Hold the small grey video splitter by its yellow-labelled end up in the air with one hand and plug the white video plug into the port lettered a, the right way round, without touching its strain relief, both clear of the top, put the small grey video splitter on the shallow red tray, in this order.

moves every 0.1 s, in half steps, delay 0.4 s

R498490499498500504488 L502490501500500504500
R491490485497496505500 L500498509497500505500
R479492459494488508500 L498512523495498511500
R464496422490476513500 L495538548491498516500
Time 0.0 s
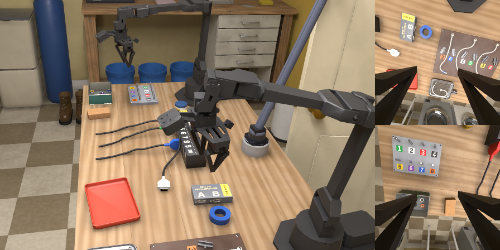C530 R446651633501600501531500405066 L521631435501600500531500405066

R452504385486466516500 L493562572488498521500
R450510360483460518500 L498576590488500525500
R455514345481456518500 L504584601489504528500
R464516340481456518500 L514588603492506532500
R474518336481456518500 L522588605494510532500
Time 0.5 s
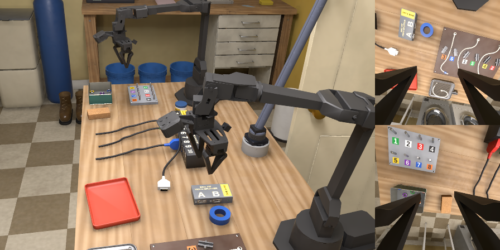C530 R444651627498600498537499407054 L519636439499600497533497406066

R484518334481458518500 L534588604498514532500
R494518332481460518500 L544586604504516530500
R504518334480460515500 L557584601508520530500
R515518335480460515500 L569582598513522528500
R523518336480462515500 L574574587515522525500
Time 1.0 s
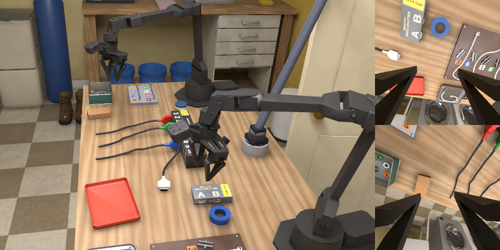C530 R437656599491599486562495422054 L520656457484598489533495406066

R529518337480462515500 L574562574517522521500
R537518339480464515500 L566546557515520516500
R545520340479464512500 L554532545515518511500
R555520343479466512500 L537516530
R563520344479466512500 L520502518
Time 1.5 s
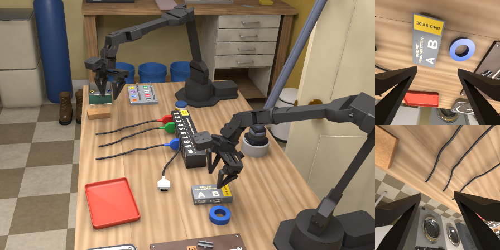C530 R439662569488595472581493441054 L532676476468595496523504403066

R572520348479466512500 L508492510506504505500
R579520352479466512500
R588518358480468510500
R594518363478468510500
R602516369478468510500
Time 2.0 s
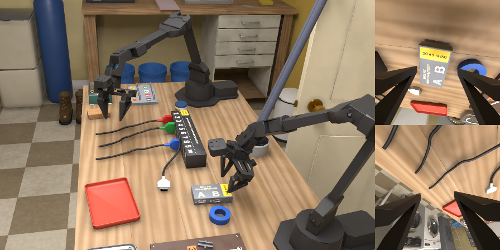C530 R448669540489591459592494462054 L540683482465594504514510402066

R607518373478470510500
R613518378478470510500
R617518384478472510500
R614516396479472508500
R605512410480476506500
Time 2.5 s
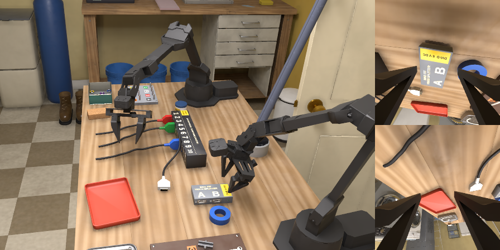C530 R466676515494585448599496484054 L541683482465593504514510401066

R587506426482480505500
R569498441485486504500
R545492459488490503500
R526484472
hold
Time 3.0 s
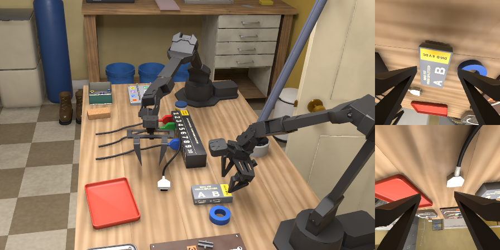C530 R487683497501579439600500502054 L541683482465593504514510401066

hold
hold
hold
hold
R506490492496504500500 L498496504502502505500
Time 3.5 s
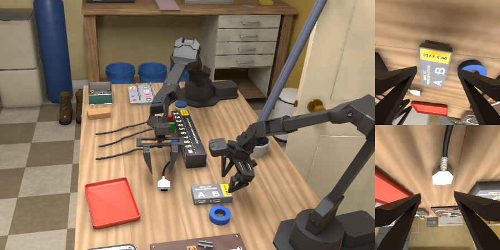C530 R494686491504577436600501508054 L541683482465593504514510401066

R509506491496506498500 L496508505500504504500
R515522487497510497500 L495516506500508504500
R519536487497510497500 L494524508500510504500
R517536486497508497500 L494528508
R514532489 L494530508500508504500
R510524493496502500500 L491524514
R504516495 L491516520501504503500
R504506495 L490510522499500502500
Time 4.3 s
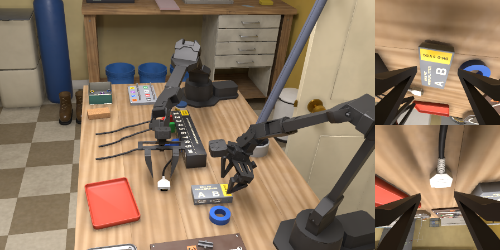C530 R495689490502577436600500503054 L540685483463593506511510401066

L491502520499496502500
L492496518
hold
hold
hold
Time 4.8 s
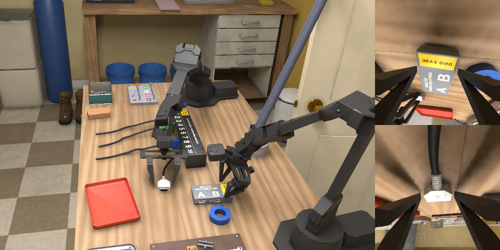C530 R497696490501576435600499501054 L539690485462592506509510401066

hold
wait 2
R504488495497500501476 L497494512497500501500
L497496512494498499500
L497498512489498499500
L495502511487498500500
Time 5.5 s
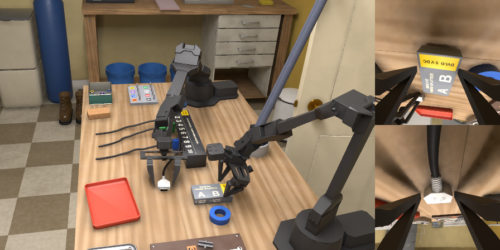C530 R497697490501576435600499501054 L539690486462592504510509401066

L497512505487500500500
L501522503489502499500
L500526500
L499522502
L500516500
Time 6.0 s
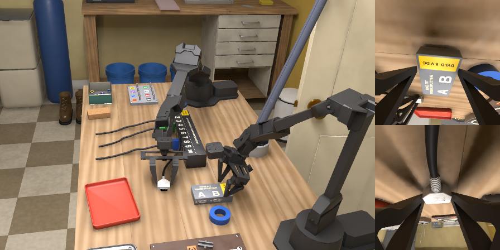C530 R497697490501576435600499501039 L539691486463593498512502401066

L500510500500500500500
hold
hold
hold
hold
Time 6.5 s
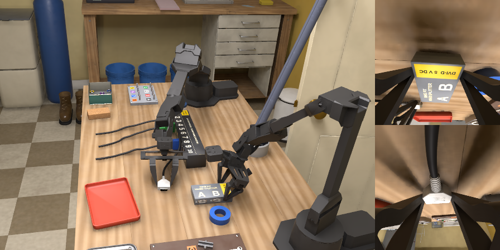C530 R497697490501576435600499501039 L539695486463593495511499401066

L500500500500500500484
hold
hold
hold
hold
hold
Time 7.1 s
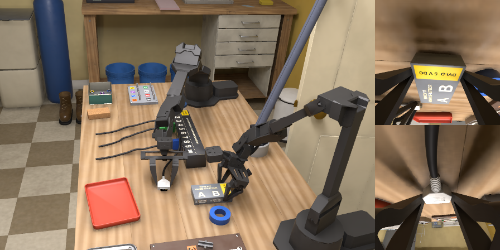C530 R497697490501576435600499501039 L539695486463593495511499401065

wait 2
R500440491493500501500 L493476506503500503500
R496396489489500504500 L489452510505500504500
R492362498492494507500 L484428515505506504500
R486336511495484511500 L479408521503514503500
R480334533500468513500 L477402527499526502500
R474358556506454516500 L477408531495536497500
R474386572509444515500 L477420536492544494500
R477402578509438513500 L476430537490550489500
R483412580507434510500 L476432537492554490500
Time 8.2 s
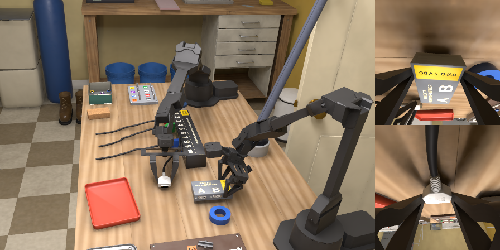C530 R497692491502579438600500504039 L538691487464593494508497400065

R489414581502434505500 L476436537492556488500
R494414579497432503500 L479440536494558489500
R500410577491432500500 L481442537495560487500
R505408575487432499500 L482442538497560488500
R510406575484432497500 L482442538499562488500
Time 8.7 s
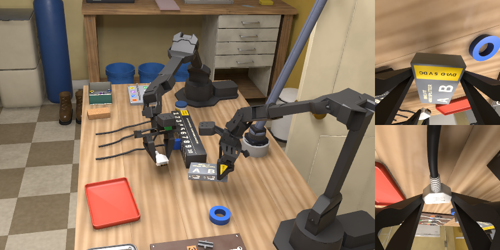C530 R493682504517586452591506542039 L535679492470595496476488404065

R513406572478434494500 L485444537501562489500
R519406568475434493500 L486444535503562493500
R524406562474438490500 L488446536505562494500
R535408553474442490500 L488448536507564494500
R549418536477454494500 L490454537509564495500
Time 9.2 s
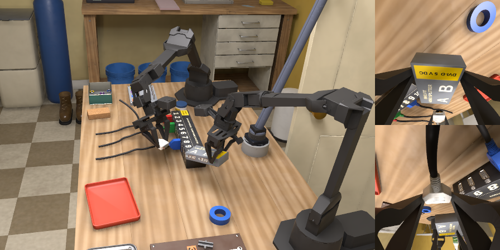C530 R494677520538586466561504579039 L533669498479598501437488423065

R561428520482464496500 L490460537511564496500
R569440503485478500500 L490472537513562500500
R569446494488486501500 L489482539515562500500
R561450491488492501500 L491498533515556500500
R551452490 L494508528513548500500
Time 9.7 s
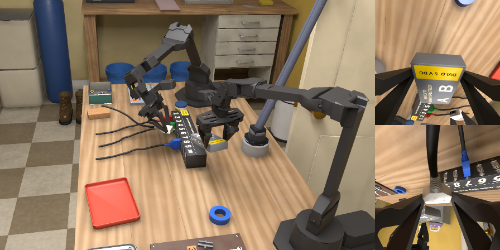C530 R498669531556580477524511596039 L532662504488599510409493459065

R542452491 L494510522513538501500
R532452493 L493506519510528502500
R522450495
hold
L496494505505502503500
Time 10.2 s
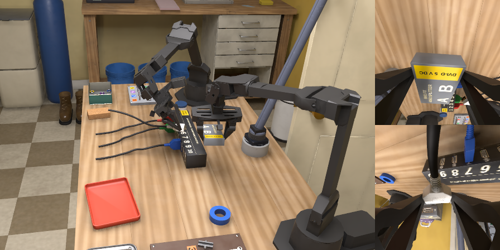C530 R509668531560578482514512598039 L531661510497598519400497500065

L496492505
hold
hold
hold
R509466495497500503500
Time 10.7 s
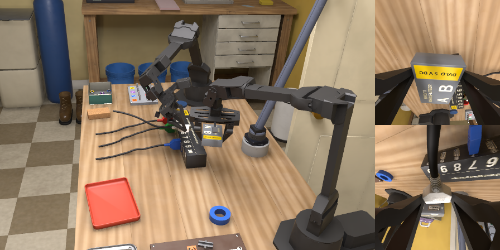C530 R513668531560578482514512598039 L531663512499597522401496512065

R513478491502498505500
R520478485506500507500
R526480481507500508500
R532484479506502505500
R533482480502500505500
R533468486497500503500
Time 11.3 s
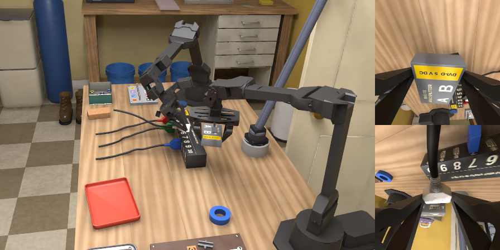C530 R514667531559579483514511598039 L531663512499597523401496513065

R530454492492500503500
R521452497
hold
hold
hold
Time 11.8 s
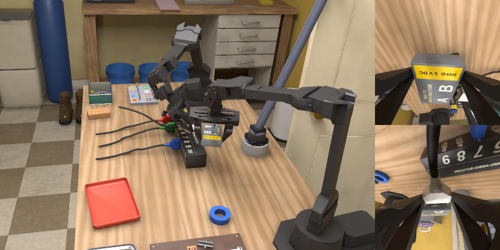C530 R519667528556582487515506599039 L531663512499597523401496513065

hold
hold
hold
R503456497490500502500 L498482504505498503500
R502460496 L498476504
R504462495491500500500 L498474504505496503500
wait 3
L495472506506496505500
R504462495489498499500
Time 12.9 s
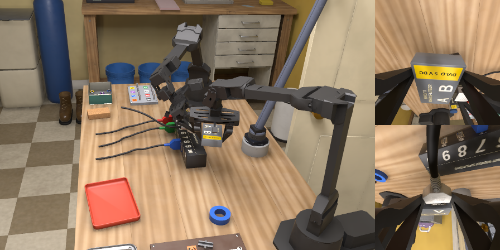C530 R521667528556582487515506599039 L531663512499597523401496512065

R504460495 L492472507508496506500
hold
R504462495
hold
hold
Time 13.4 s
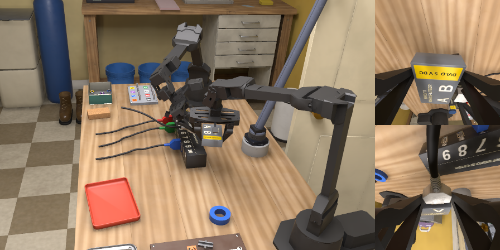C530 R521666528557581487514506599039 L531663512500597523401497510065

R506462496
L496474505506500505500
R508462497 L496474505506502507500
R511462496
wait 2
R512462497 L494472504
R515462496494498499500 L491472505506498505500
R519462498 L488470503507496508500
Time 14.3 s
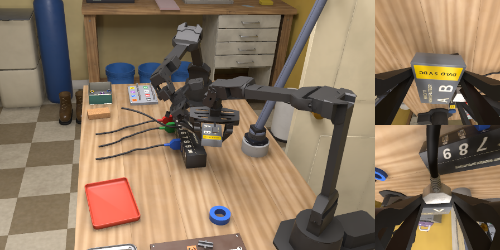C530 R521666528557581487514506599039 L531663512499597523401496511065

R523462497 L486470502507494508500
R530462496493496497500 L480468500507490508500
R537462495493494497500 L476466500509488509500
R544460496492494494500 L467464496508482510500
R550460497 L459462494510478511500
R551460495492492494500 L457460493510476511500
R553460496
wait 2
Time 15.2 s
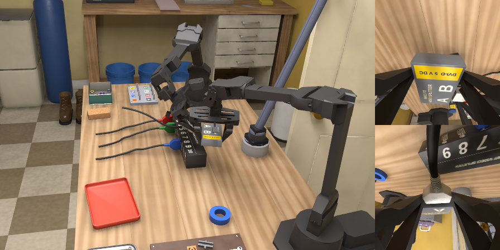C530 R522666528557581487515506599039 L531663512499597523401496510065

hold
R546460497492492494500 L463464494510484511500
R538462498491492496500 L468466494508486510500
R531464499493494497500 L472468494507488510500
R527466499 L475470493507490510500
R533466500 L471468491507488510500
R539466501493492497500 L467466491507486510500
R547464498492492494500 L464464492508484510500
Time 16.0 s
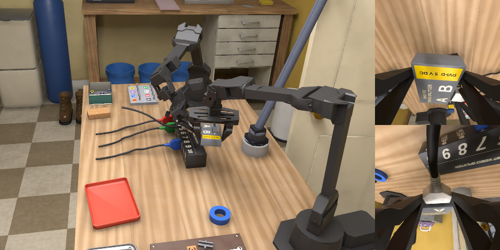C530 R521666528557581487515505599039 L530663512498597523400496509065

R554460497 L461462493510482511500
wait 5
R548460496 L469464497508486510500
R541460497491492496500 L475466497508490510500
R533460495490492498500 L482470501507494508500
R526462497489494499500 L490472502506498507500
R518462495 L497474503506502507500
R511462496 L502476505505504504500
R506462496491498500500 L504476506505504504500
R503462497 L504476506505504504500
R499464497
hold
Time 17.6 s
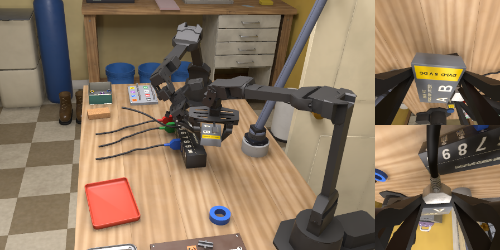C530 R521666528557581487515506599039 L530663512498597524400496509065

hold
hold
R498464499 L500476504
hold
hold
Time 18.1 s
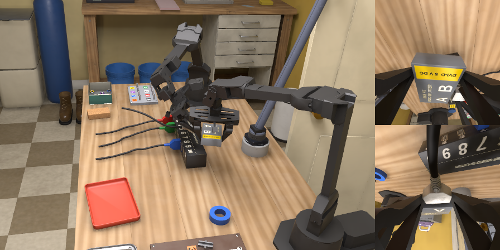C530 R521666528557581487514506599039 L530663512499597523401496511065

R498466499490498502500 L497476501
R496466498 L496476500504500506500
R496468498491498505500 L494476499
L494478499503500508500
R496468498 L494476499
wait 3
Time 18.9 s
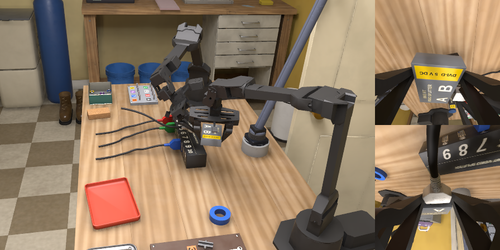C530 R521667528557581487513507599039 L530663512498597523401496511065

R499466497490498502500 L498476504507496503500
R499466497490496502500 L499476506507494503500
R499466497488496503500 L501476507508492502500
R499466497488496503500 L501476507508490502500
hold
R499466497490498502500 L500476504
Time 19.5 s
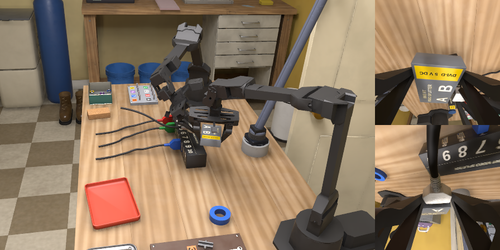C530 R521667528556582487512507599039 L530663511498597522401495511065

hold
hold
R503466497 L497476501505496504500
R507466499493498501500 L494474499506494505500
R513466500494498499500 L490474498
R518466499494496499500 L486472496506492505500
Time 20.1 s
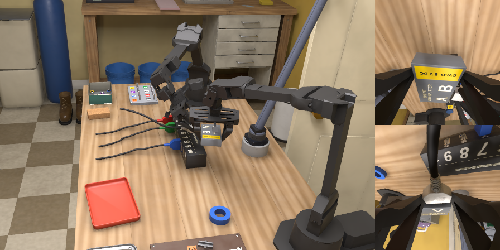C530 R521667528556582487510509599039 L530663512498597523400496507065

R524466500 L481472493506490507500
R533466500495494497500 L477470494507486508500
R540464499495494496500 L468466492509482509500
R546462497494494495500 L462464491508478510500
R548462496 L459464492
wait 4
R540460494494496495500 L469466497509482509500
R532460493493498497500 L474468499509486509500
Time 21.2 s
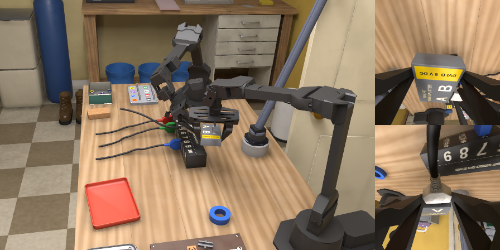C530 R521667528556582487510509599039 L530663512498597523400496506065

R523458493493500497500 L481470502510488507500
R517458492492500498500 L484472506510492507500
R524458491 L482470505510490507500
R532458493491498496500 L477468503510488507500
R540460494491494496500 L471468496507484508500
R547462498492492494500 L467466491507480508500
R549462498 L465466490
hold
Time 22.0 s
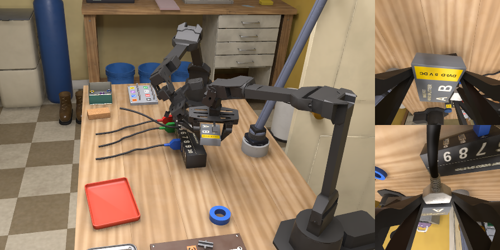C530 R520667528556582487511508599039 L530663512497597524400496505065

hold
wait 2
R554460497 L459466488508478510500
R562460495493492492500 L451464486508474510500
R568460496493490492500 L446462484510470511500
R575458495 L442460482509468513500
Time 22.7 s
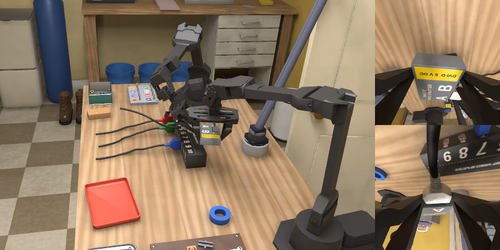C530 R521667528556582487511508599039 L530663512497597524400496505065

R581458496493490490500 L439460480511466514500
R586458496 L436458481511466514500
R588458495493488490500 L438458482511466514500
hold
L440458483
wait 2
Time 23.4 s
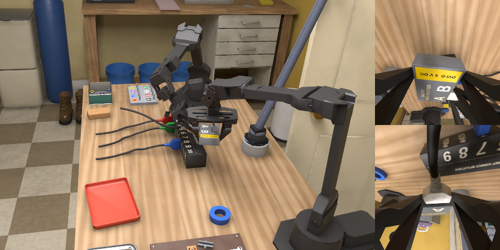C530 R521667528556582487512508599039 L528663511497597524400496502066

R590456495 L436456481511464514500
R593456494494488489500 L432456480513462515500
R595456495 L428454480512460517500
R597456494 L424454478512458517500
L425454476
R599456495 L429456476511462514500
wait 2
R601456496492484488500
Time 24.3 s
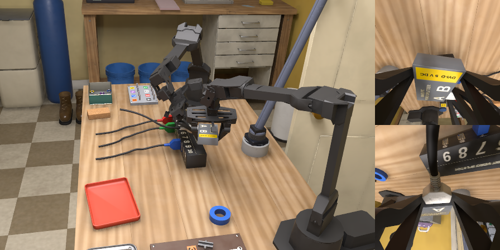C530 R520667528556582487513507599039 L527662511495597525400495499066

hold
hold
hold
hold
L438458478509466513500
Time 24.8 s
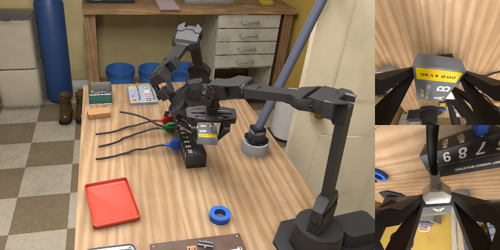C530 R520667528556582486513507599039 L527662511495597525400495499066

R601458496492484490500 L441460479509468513500
R601458496492482490500 L446460479510470511500
R599458495 L449462481508472510500
R590460495491484491500 L460464486508478510500
R577462496492484494500 L472468489507484508500
R563462496491486496500 L483472494506492507500
R550464497490488498500 L495474497505498504500
R535466496489490499500 L505478503503506503500
R519466498490492502500 L515480507503512503500
R505468498489492504500 L522482510503516503500
R492468498489496504500 L526484510502518501500
R479470502490498507500 L531486510502518501500
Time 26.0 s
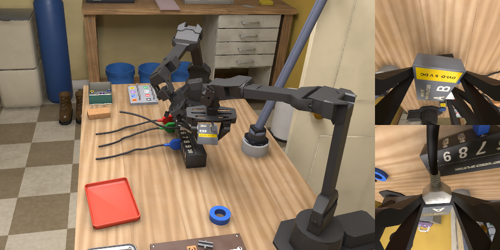C530 R520667528556582487513507599039 L527662511496597525400496499066

R471470502 L535488510501520498500
R466470502492502507500 L535488510
R466470502 L531488510
R471470500493504506500 L525486507503512499500
R480468500494502504500 L519484507504510502500
